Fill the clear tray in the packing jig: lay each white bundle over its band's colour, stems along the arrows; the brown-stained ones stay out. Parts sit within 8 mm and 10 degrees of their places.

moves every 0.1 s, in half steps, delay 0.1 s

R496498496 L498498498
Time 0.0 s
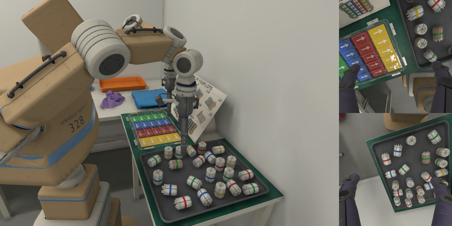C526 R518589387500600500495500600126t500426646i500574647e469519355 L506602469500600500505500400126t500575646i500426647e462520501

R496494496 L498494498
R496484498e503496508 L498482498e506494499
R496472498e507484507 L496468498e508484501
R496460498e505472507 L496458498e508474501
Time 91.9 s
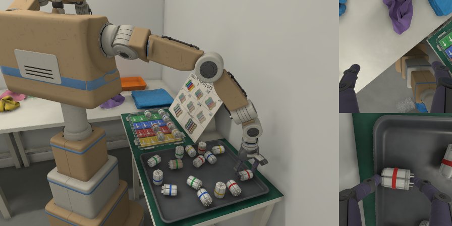C526 R591649414515599507409517461049t500468646i500533647e538540418 L377564568500600500595500469126t500575646i500426647e331489542

Rt500503499
Rt500506498i500490498
Rt500510498i500485497
R498492498
R498474498t500511498i500485497
R496454500
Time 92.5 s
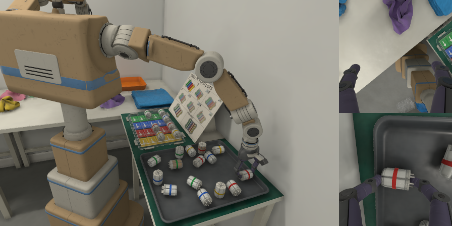C526 R592645414516599506409517461046t500469646i500531646e538537417 L378564568500600500595500469126t500575646i500426647e331489542

R478432515500494500500
R456418535500484502500e480436432 Le508500501
R433434562499468506500e482448452
R417460582496458504500
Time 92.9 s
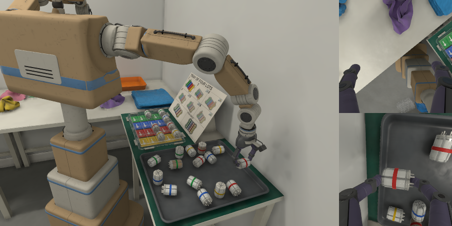C526 R583633421514599508415516450046t500469646i500531646e534524404 L377564568500600500595500469126t500575646i500426647e331489542

R408482593496456504500
R404492594497454506500
R404498592497454506500
R402498592496454504500
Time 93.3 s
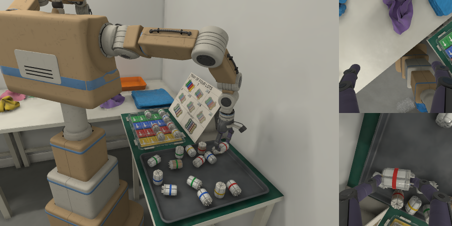C526 R561631444508599509439512422046t500469646i500531646e534522404 L377564568500600500595500469126t500575646i500426647e331489542

R404496592496456504500
R402498594496456504500
R402498594494456503500
R406496591494456503500
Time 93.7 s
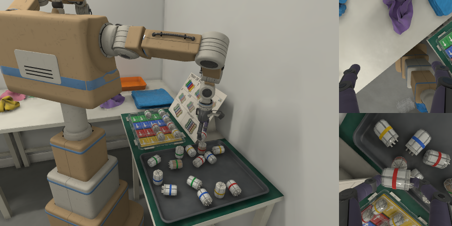C526 R543631462504600507464508407046t500469646i500531646e538528414 L377564568500600500595500469126t500575646i500426647e331489542

R406496589496456502500
R406498589496456502500e511542599
R406498591494456501500e504536620
R404496594494456501500e491534634
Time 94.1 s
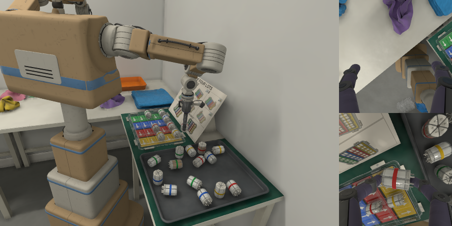C526 R523631483500600505497505400046t500469646i500531646e540537435 L377564568500600500595500469126t500575646i500426647e331489542

R406498589496456500500e479526631
R407504587496456500500e465516635
R418510576496462498500e458510622
R434516560498470498500e457512596
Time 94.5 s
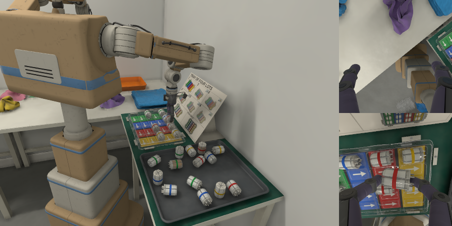C526 R504632501500600501528501404046t500469646i500531646e534541463 L377564568500600500595500469126t500575646i500426647e331489542

R460522535500482500500e470512556
R482522514
R494512501
R500502496500500500500
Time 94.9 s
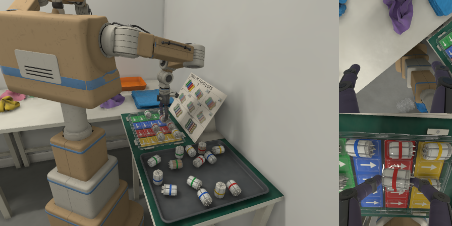C526 R499637506500600500536500407046t500469646i500531646e530543470 L377564568500600500595500469126t500575646i500426647e331489542

hold
hold
R498506500
R498516498
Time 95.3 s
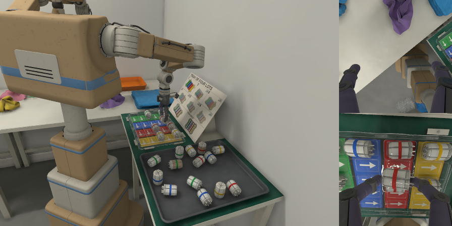C526 R499638506500600500536500407046t500469646i500531646e529543470 L377564568500600500595500469126t500575646i500426647e331489542

R500528498
R500532498
R498530498
R498524498502500498500
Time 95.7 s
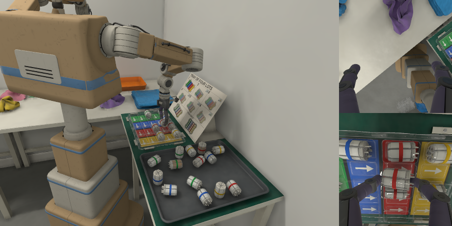C526 R499646506500600500536500407046t500469646i500531646e528547471 L377564568500600500595500469126t500575646i500426647e331489542

R498514498
R498506498
hold
R500498498
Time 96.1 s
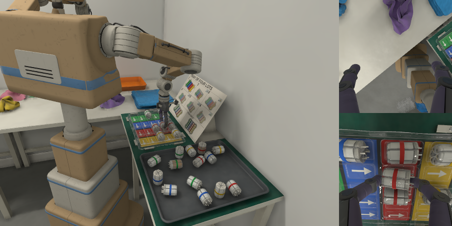C526 R499647506500600500536500407046t500469646i500531646e527549471 L377564568500600500595500469126t500575646i500426647e331489542

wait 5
R498498496
hold
hold
hold
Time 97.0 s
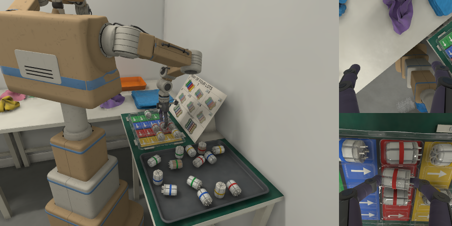C526 R499648506500600500536500407046t500469646i500531646e527549471 L377564568500600500595500469126t500575646i500426647e331489542

R502496496t500505499i500492499
R501496492t500499500i500499500
R501496490t500498500i500502500
R501496492t500496500i500504500
R501496494t500491500i500509500
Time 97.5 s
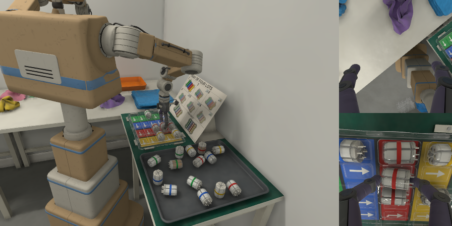C526 R499647505501600500536500407050t500466646i500533647e528549469 L377564568500600500595500469126t500575646i500426647e331489542

R499492494i500509500
R499476494t500495500i500506500
R499462488500504500500t500499500i500502500
R495454456498518500500
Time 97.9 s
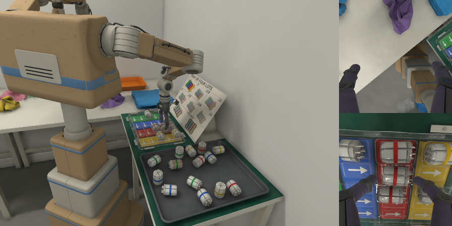C526 R500643503501600500535500406067t500458646i500541647e530546468 L377564568500600500595500469126t500575646i500426647e331489542

R491452421494532499500
R490464396492544499500
R491480384492550499500
R490492376490550501500
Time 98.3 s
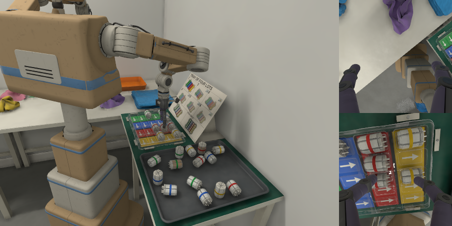C526 R498636483501600496505496400067t500458646i500541647e535544456 L377564568500600500595500469126t500575646i500426647e331489542

R490498376490550501500
R490498376490552501500
R488498379490552503500
R488498377490552503500
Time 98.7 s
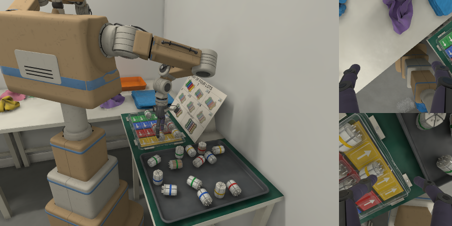C526 R496636460498600491472491404067t500458646i500541647e539543438 L377564568500600500595500469126t500575646i500426647e331489542

R490498382492548503500
R492498398494542505500
R492498416494534505500
R493496442496524504500
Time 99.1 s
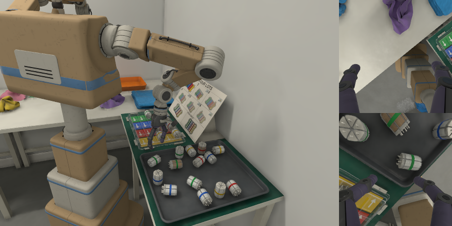C526 R494636436492599488442485420066t500458646i500541647e538535418 L377564568500600500595500469126t500575646i500426647e331489542

R496496468498514502500
R498498484
hold
hold
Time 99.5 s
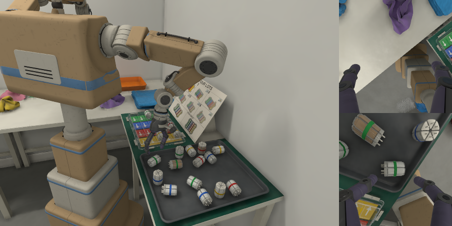C526 R494636430489599487435483426066t500458646i500541647e537532414 L377564568500600500595500469126t500575646i500426647e331489542

hold
R496508498
R496520496
R498532496
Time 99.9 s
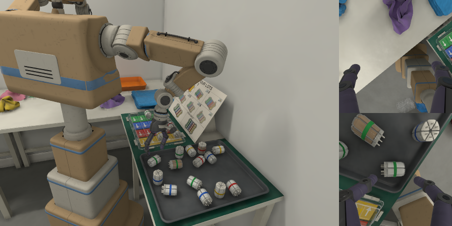C526 R494638430489599487435483426066t500458646i500541647e538534415 L377564568500600500595500469126t500575646i500426647e331489542

R498540496500502500500
R496538496
R496530498502500500500
R498518498
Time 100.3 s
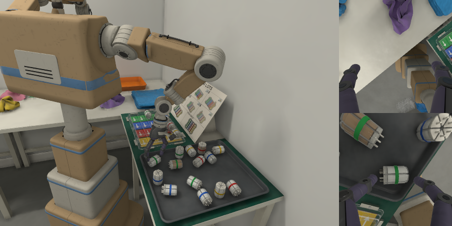C526 R493647429489599487435483426066t500458646i500541647e538539419 L377564568500600500595500469126t500575646i500426647e331489542

R498510498
hold
hold
hold
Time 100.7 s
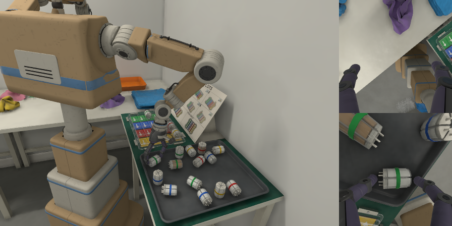C526 R493648429489599488435483426066t500459646i500541647e538540419 L377564568500600500595500469126t500575646i500426647e331489542

Rt500505500i500495500
hold
Rt500505500i500495500
Rt500505500i500495500
Rt500505500i500495500
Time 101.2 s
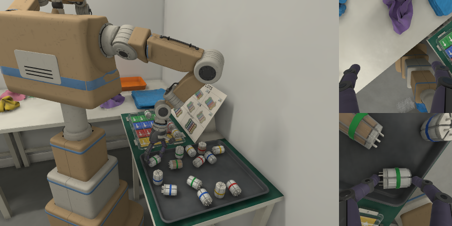C526 R493648429489599488435483426055t500464646i500536647e538540419 L377564568500600500595500469126t500575646i500426647e331489542

Rt500505500i500495500
Rt500502499i500497499
Rt500505498i500491498
Rt500508498i500486497
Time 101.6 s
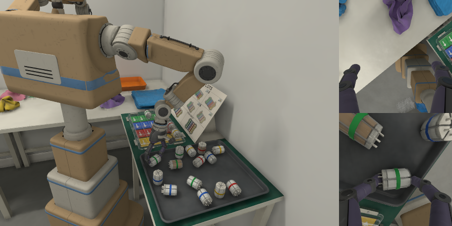C526 R493648429489599488435483426050t500467646i500534646e538540419 L377564568500600500595500469126t500575646i500426647e331489542

Rt500509498i500485497
R498488498t500510498i500485497
R498472498
R496454515500508500500
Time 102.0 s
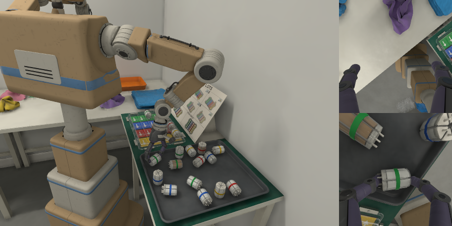C526 R493645430489599488434483426048t500468645i500532646e538538418 L377564568500600500595500469126t500575646i500426647e331489542

R493440543500522500500i500485497
R490440572502538498500
R491460594502550496500e509514559
R489480610502556496500e508526590
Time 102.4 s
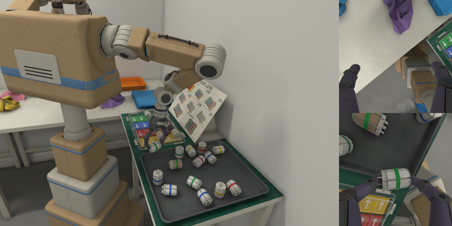C526 R492635444487599492418485445047t500468645i500532646e539537423 L377564568500600500595500469126t500575646i500426647e331489542

R489492614501558494500
R487496616501560494500
R485496616502560496500
R487496612502558496500
